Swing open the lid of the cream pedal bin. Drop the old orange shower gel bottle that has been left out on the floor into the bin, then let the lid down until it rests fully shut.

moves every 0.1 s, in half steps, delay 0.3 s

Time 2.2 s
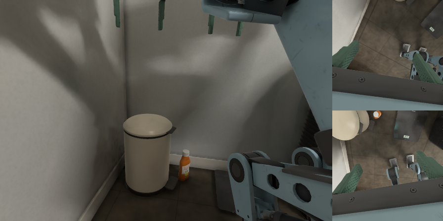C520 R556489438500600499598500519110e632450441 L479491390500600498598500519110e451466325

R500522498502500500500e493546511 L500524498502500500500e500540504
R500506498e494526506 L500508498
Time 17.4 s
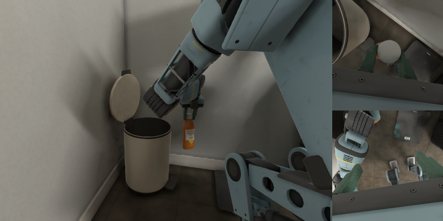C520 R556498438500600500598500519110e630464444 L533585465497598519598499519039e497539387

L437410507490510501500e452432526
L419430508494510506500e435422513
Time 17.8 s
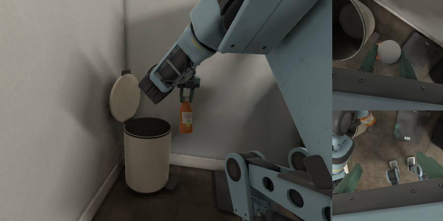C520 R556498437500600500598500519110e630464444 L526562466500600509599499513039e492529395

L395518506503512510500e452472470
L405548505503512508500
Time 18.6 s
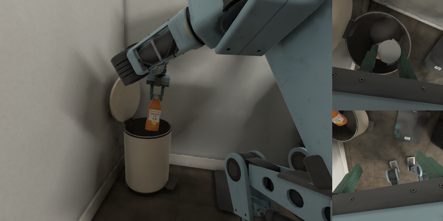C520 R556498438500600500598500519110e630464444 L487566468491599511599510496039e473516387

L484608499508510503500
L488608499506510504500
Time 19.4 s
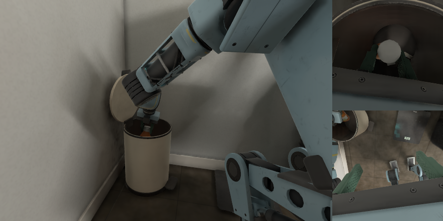C520 R556498438500600500598500519110e630464444 L477615469489597523598515483039e486532385

hold
hold
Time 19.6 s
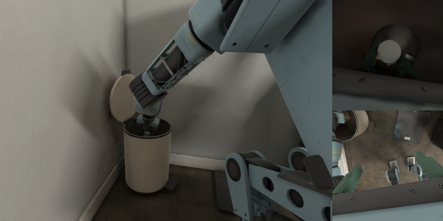C520 R556498438500600500598500519110e630464444 L477622468489597523597515482039e489534387

L500498500
L500500500500500500524
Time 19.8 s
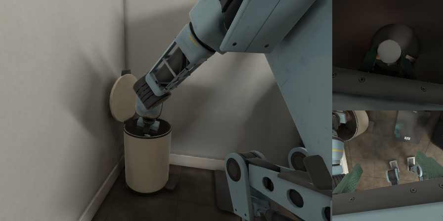C520 R556498438500600500598500519110e630464444 L477623468489597523597515482039e490534387

hold
hold
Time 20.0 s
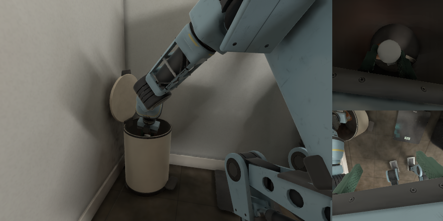C520 R556498438500600500598500519110e630464444 L477623469489597523597515482039e490534387

hold
hold
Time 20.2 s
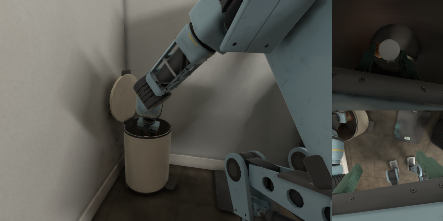C520 R556498438500600500598500519110e630464444 L477623469489597523597515482053e490534388

hold
hold
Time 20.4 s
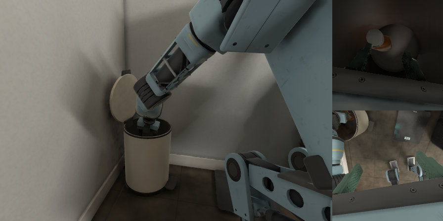C520 R556498438500600500598500519110e630464444 L477623469489597523597515482063e490534388

L500478500
L500450500
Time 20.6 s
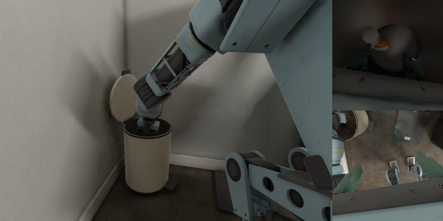C520 R556498438500600500598500519110e630464444 L477623469489597523597515482063e490534388

L498424502
L500408502e448470476
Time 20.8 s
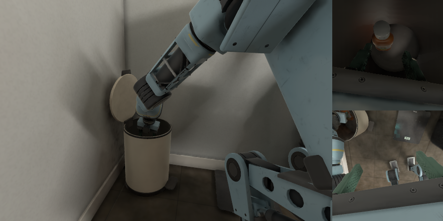C520 R556498438500600500598500519110e630464444 L477621468489597523597515482063e488534387

L498398502502502502500e448464478
L496394502504504504460e452462478
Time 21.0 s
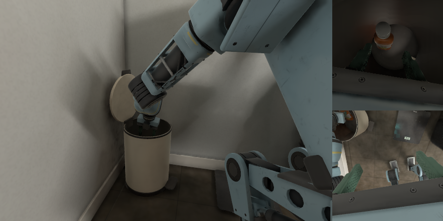C520 R556498437500600500598500519110e630464444 L477613468489597523597515482063e483532384

L494394502505508508460
L492394499507510511460
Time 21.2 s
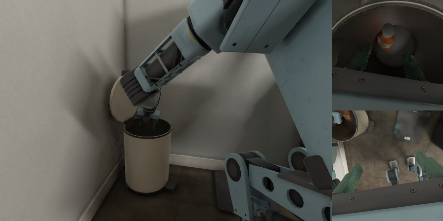C520 R556498438500600500598500519110e630464444 L477605469489597523597516482063e480530382

L492396499507508511474
L490394501507508511500
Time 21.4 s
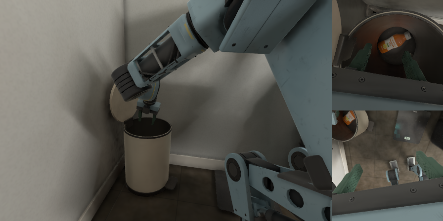C520 R556498437500600500598500519110e630464444 L476590469486595526596520480048e473524379

L490394499507510513500
L488394497505510512500
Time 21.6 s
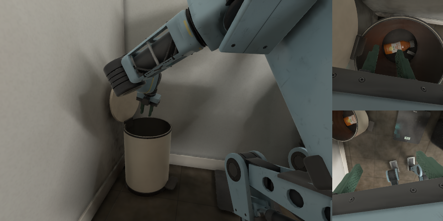C520 R556498437500600500598500519110e630464444 L475579468483594530594524477022e469520376

L486394499505508510500e474454494
L484396499507508511500
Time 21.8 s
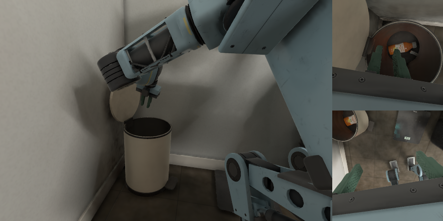C520 R556498438500600500598500519110e630464444 L474567468479592533592530475022e466516375

L480396498507510511500
L474398500507510513500
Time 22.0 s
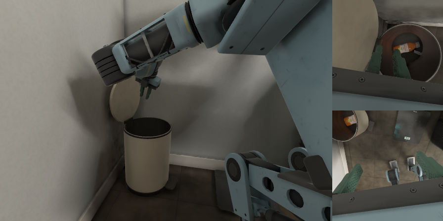C520 R556498437500600500598500519110e630464444 L473558468477591535590533473022e464514374

L462402501507508513500
L452410502505508510500
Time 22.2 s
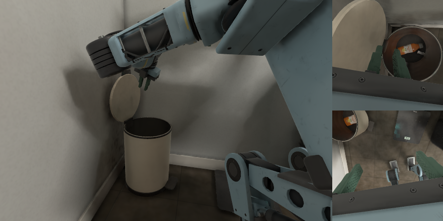C520 R556498437500600500598500519110e630464444 L471544467474588539587539470022e460507373

L441426507505508510500
L441446511505506508500
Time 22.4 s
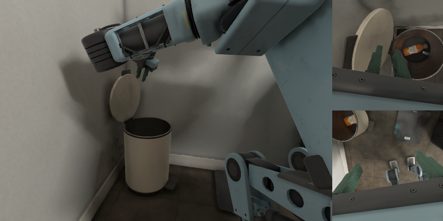C520 R556498438500600500598500519110e630464444 L467533467471586542584544468022e459503372

L451464510506504506500
L465476507504504506500
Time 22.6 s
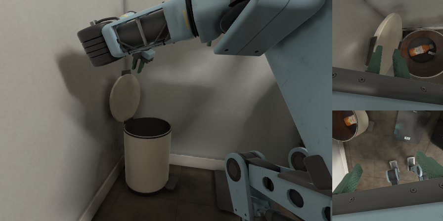C520 R556498437500600500598500519110e630464444 L462526468470585544582546467022e458501372

L482488505
hold
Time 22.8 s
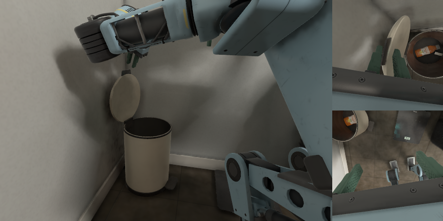C520 R556498438500600500598500519110e630464444 L456521469469583547580549466022e457498371

hold
hold
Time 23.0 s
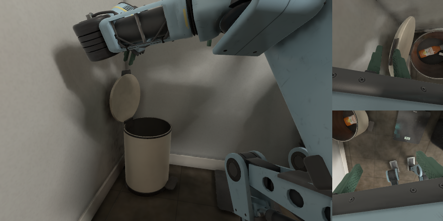C520 R556498437500600500598500519110e630464444 L453518469468582548579551465022e456497371

L500516502
L498532502
L496546500
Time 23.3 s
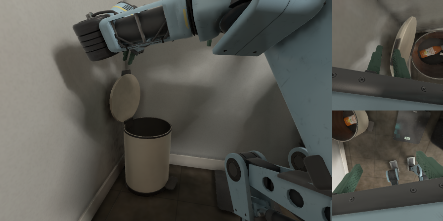C520 R556498438500600500598500519110e630464444 L453518469468582548579551465022e456497371

L498548500e499508490
L498540500
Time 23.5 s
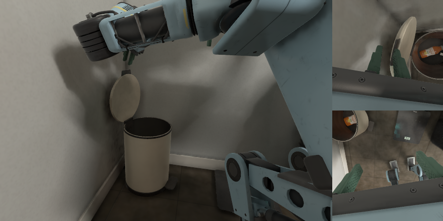C520 R556498437500600500598500519110e630464444 L453521470468582548578551465022e456498370

L502528498
L519514491
